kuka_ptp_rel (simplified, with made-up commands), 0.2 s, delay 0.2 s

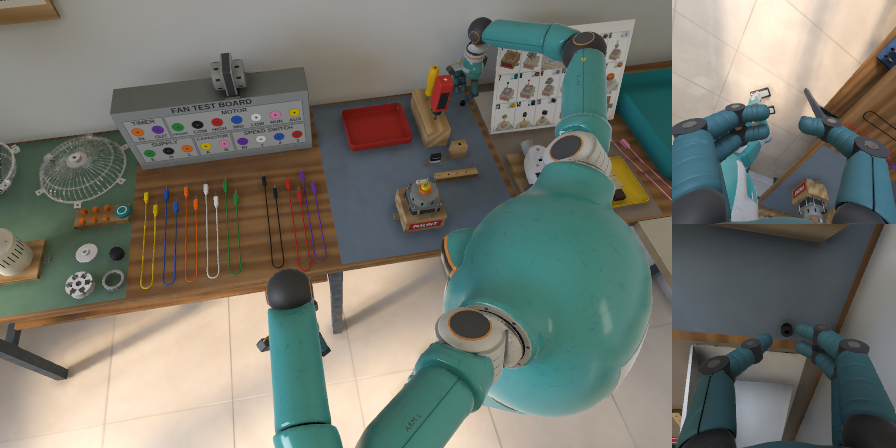R joints 64 94 -69 71 102 -71 27, 428 -628 57, -1 -6 -100, 82 -57 2, 25, tips 0 -22 145, 12 20 147, -12 20 147. L joints 83 110 -60 133 -71 83 30, 318 350 203, -1 -1 -100, 97 -26 -1, 28, tips 0 23 129, 12 -22 130, -12 -22 130. Torso joints 454. Base. Camera 103 521 1068, 31 -42 -85, -81 -59 -1

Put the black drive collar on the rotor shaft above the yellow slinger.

R: PTP_REL {A1 -1.45, A2 -1.03, A3 -0.17, A4 -1.96, A5 0.46, A6 1.43, A7 -1.57}
R: GRIP(23.8)
R: SET_thumb({thumb_x 0.0, thumb_y 2.1, thumb_z -0.5})
R: SET_index({index_x 0.0, index_y -1.1, index_z 0.0})
R: SET_middle({middle_x 0.0, middle_y -1.3, middle_z 0.0})
L: GRIP(28.5)
